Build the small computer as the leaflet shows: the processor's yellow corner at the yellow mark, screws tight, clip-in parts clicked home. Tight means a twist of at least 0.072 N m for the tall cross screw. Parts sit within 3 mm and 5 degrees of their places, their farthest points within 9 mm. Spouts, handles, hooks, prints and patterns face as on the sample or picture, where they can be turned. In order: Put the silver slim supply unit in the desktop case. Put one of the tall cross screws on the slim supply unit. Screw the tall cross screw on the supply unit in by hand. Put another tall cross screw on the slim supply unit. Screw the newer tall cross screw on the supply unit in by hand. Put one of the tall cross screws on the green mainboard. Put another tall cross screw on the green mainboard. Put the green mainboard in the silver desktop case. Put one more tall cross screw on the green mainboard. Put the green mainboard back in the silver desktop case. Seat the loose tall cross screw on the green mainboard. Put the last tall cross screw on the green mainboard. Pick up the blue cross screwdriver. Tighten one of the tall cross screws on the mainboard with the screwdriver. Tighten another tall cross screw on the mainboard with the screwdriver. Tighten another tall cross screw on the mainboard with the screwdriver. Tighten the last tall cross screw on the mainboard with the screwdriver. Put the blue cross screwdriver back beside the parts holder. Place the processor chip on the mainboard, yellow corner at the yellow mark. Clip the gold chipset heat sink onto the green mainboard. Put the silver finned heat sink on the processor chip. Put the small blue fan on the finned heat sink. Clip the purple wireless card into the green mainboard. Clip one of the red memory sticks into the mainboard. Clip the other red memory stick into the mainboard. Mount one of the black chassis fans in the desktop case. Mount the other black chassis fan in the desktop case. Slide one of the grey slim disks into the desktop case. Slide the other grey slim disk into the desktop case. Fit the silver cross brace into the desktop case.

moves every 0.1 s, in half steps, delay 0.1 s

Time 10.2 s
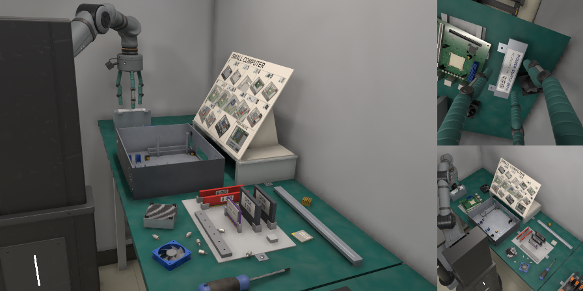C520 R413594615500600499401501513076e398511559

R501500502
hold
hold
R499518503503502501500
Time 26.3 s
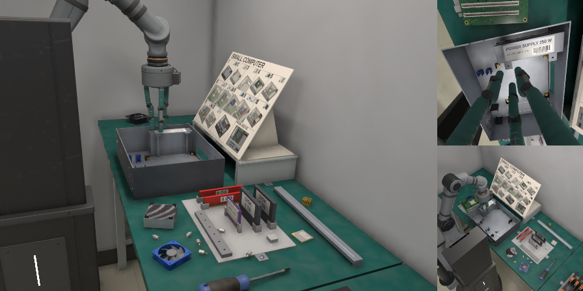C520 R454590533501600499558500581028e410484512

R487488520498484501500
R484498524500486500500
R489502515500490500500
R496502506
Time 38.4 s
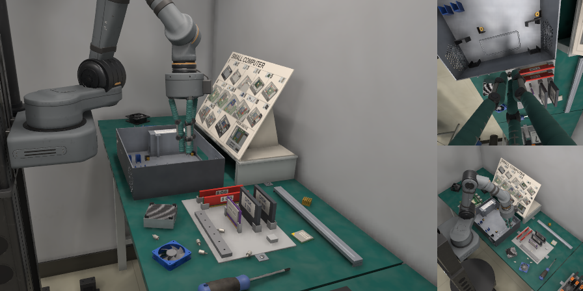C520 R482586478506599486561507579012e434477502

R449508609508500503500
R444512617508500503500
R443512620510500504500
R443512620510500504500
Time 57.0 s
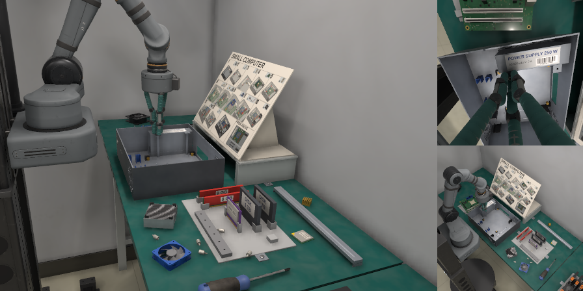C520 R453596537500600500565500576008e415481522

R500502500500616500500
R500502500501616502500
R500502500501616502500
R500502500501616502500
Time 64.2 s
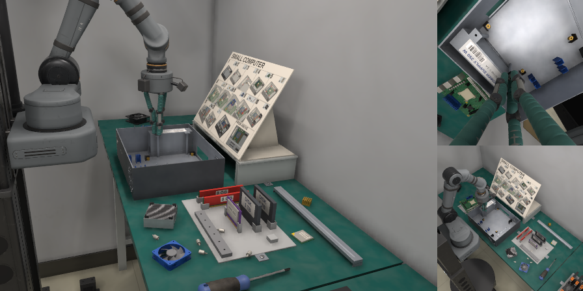C520 R453596537500600501546500411008e413481522

R500502500500402500500
R500500500499382498500e498504501
R500500500499380498500
R498498501499382498500
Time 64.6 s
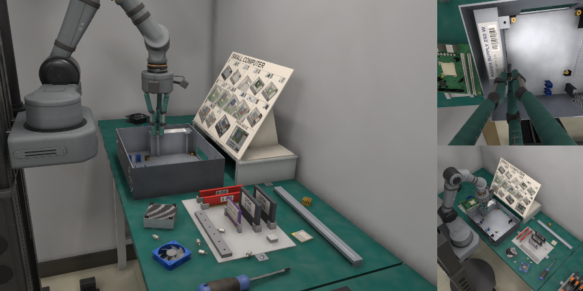C520 R453596537500600501592500460013e414481522

R502500499500382500500
R503500501500382500500
R500500500499382498500
R498500501499382498500
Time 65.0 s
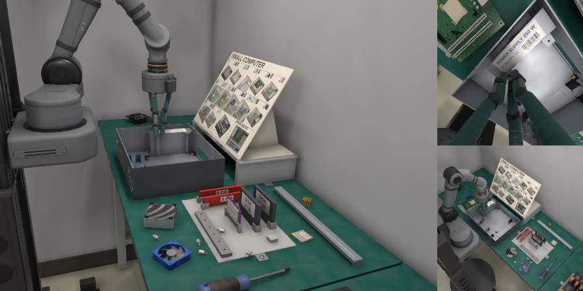C520 R453596537500600500590500544013e414481522

R500500500500382500500
R502500499500384500500
R500500500500384500500e496502500
R500500500500382500500
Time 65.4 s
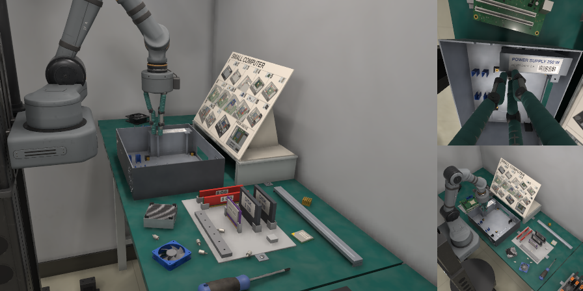C520 R453596537500600500525500597013e415480522

R498500501500382500500
R502500499499382498500
R502500499501382497500
R498500501500382500500
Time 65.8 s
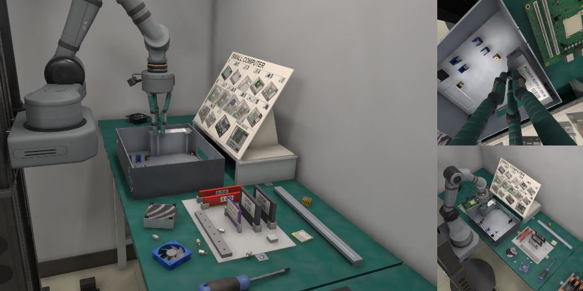C520 R453596537500600500442500581013e415480523

R500500500500382500500
R500500500500382500500
R500500500499382498500
R500498500499382498500
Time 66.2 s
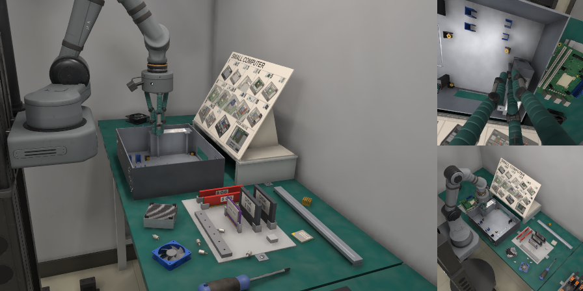C520 R453596537500600501400500508013e416479522

R500500500500384500500
R500500500500384500500
R500500500499382498500
R500500500499382498500e500500500
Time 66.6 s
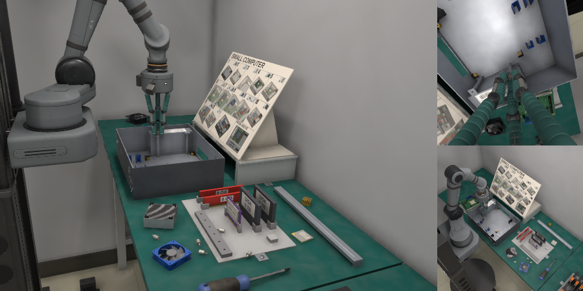C520 R453596537500600501430500429013e417478522

R500500500500390500500
R500500500500430500500
hold
hold
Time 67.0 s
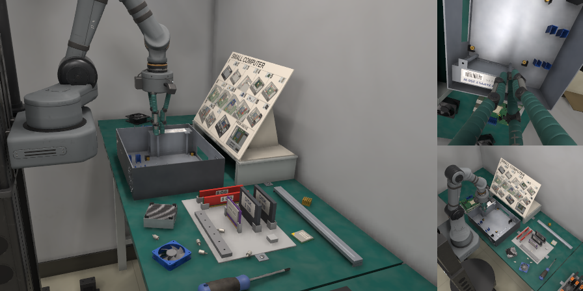C520 R453596537500600500486500401013e417478522

hold
R500500500500548500487
R500500500500596500500
R500500500501616502500
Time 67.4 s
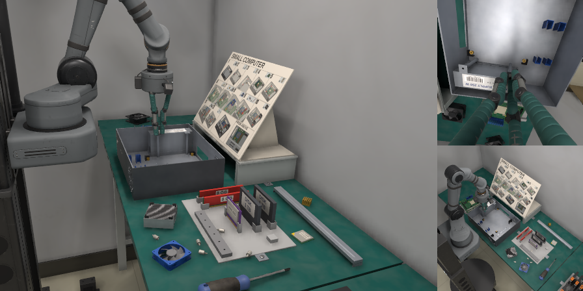C520 R453596537500600500463500407010e417478522

R501500502501618502500
R501500502501618502500
R501500502500618500500
R501500502500618500500
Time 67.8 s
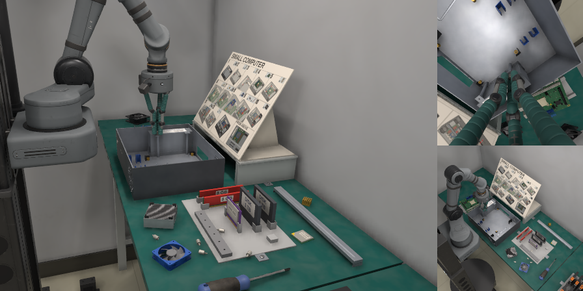C520 R453596537500600500405500468008e417479522

R501500502501618502500
R501500502503616501500
R501500502503616501500
R501500502500618500500e490506502
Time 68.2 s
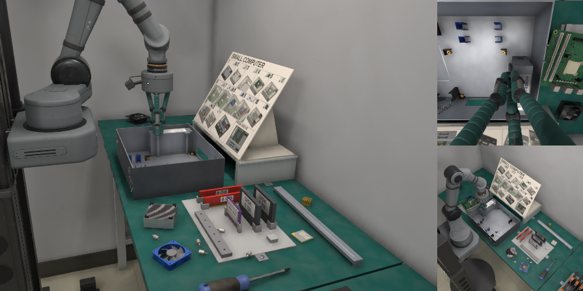C520 R453596537500600500414500551008e416479522

R501500502501618502500
R500500500500618500500
R500500500500618500500
R500500500500618500500
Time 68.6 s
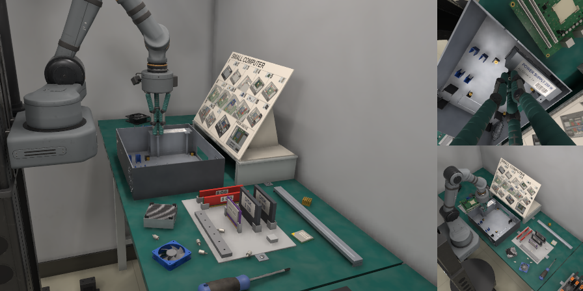C520 R453596537500600500484500599008e415480523

R500500500502612499500
R500500500502584499500
R500500500501556502500
R500500500501542502500
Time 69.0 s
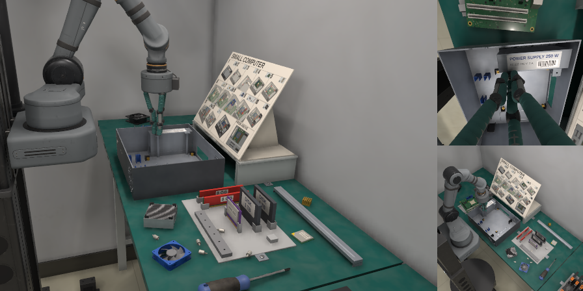C520 R453596537500600501552499585008e414480522

R500500500500540500500
R500500500500538500500
R500500500500542500500
R500500500500570500500
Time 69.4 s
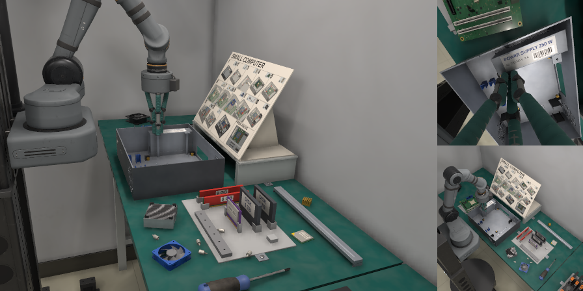C520 R453596537500600501575500566008e415480522

R500500500501600502500
R500500500501614502500
R500500500501618502500e496506500
R500500500499618503500
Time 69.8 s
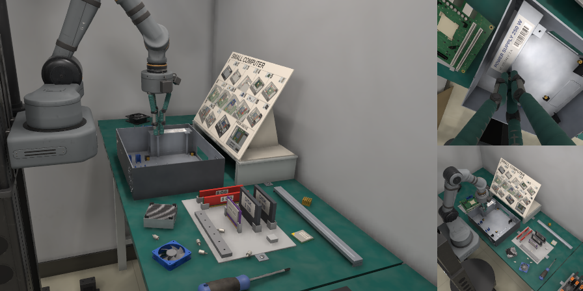C520 R453596537500600501600500500008e414481522

R500500500499612503500
R500500500500584500500
R500500500500556500500
R500500500500542500500
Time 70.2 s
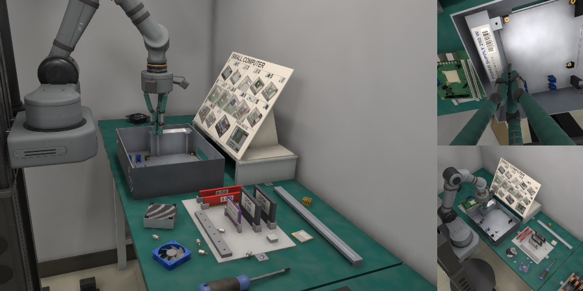C520 R453596537500600501576500435008e414481522

R500500500501540502500
R500500500501540502500
R500500500500536500500
R500500500500522500500
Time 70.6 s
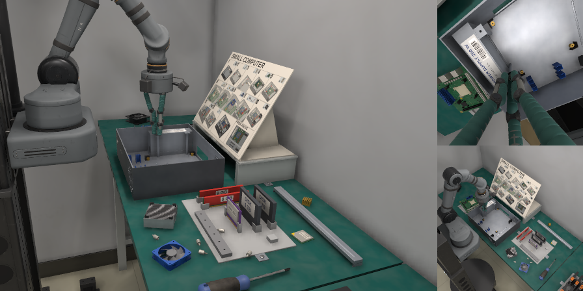C520 R453596537500600501553501415008e414481522

hold
hold
R500500500500452500510
R500500500500404500505
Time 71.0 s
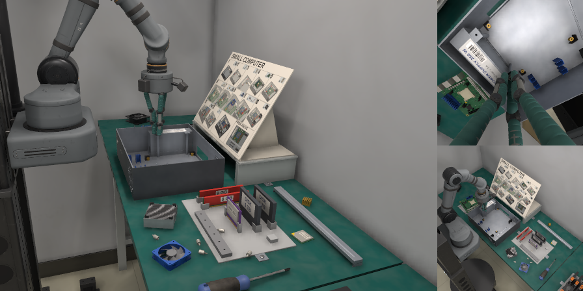C520 R453596537500600501551500414008e414481522

R500500500499386498500
R501500502499384498500e494502500
R500500500499384498500
R500500500500384500500
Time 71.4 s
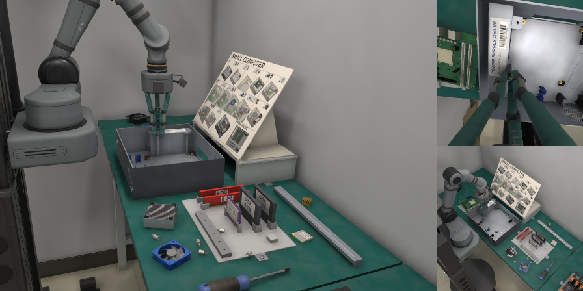C520 R453596537500600500598500480013e414481522

R500500500500384500500
R500500500500384500500
R500498500499384498500
R500498500501386497500
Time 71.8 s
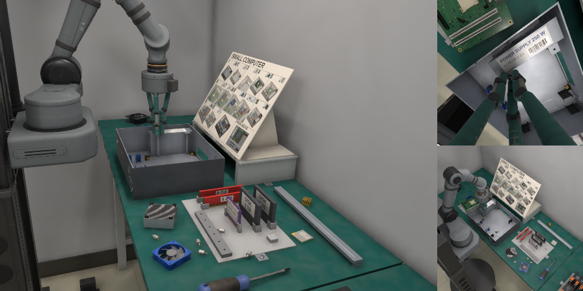C520 R453596537500600500580500561013e414481522

R500500500500386500500
R500500500500384500500
R500500500500384500500
R500500500499384498500
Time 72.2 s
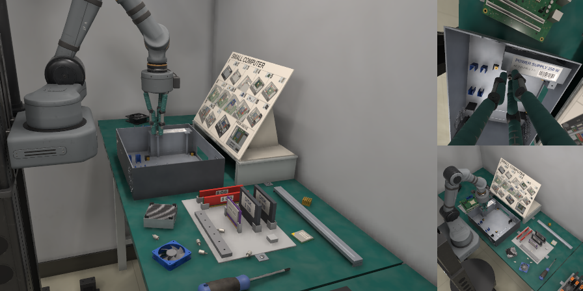C520 R453596537500600500507500600013e415480522

R500500500499384498500e498502501
R500500500500384500500
R500500500500384500500
R502500499500384500500
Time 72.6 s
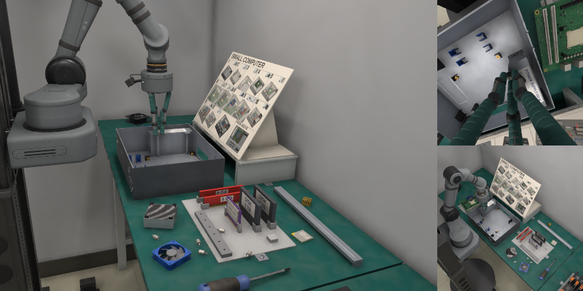C520 R453596537500600501429500571013e415480522

R500500500499386498500
R500500500499386498500
R500500500499384498500
R500500500500392500500
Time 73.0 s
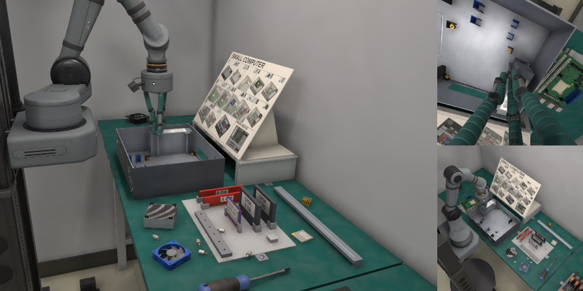C520 R453596537500600500400500493013e416479522

R500500500500432500500
R500500500500474500500
hold
hold
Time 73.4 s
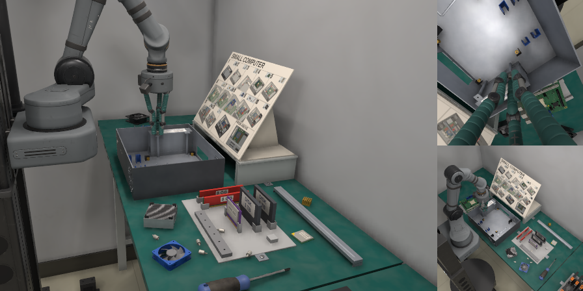C520 R453596537500600501412500453013e417479522

R500500500500548500487
R500500500501596502500
R498500501501616502500
R500500500501616502500e490508502
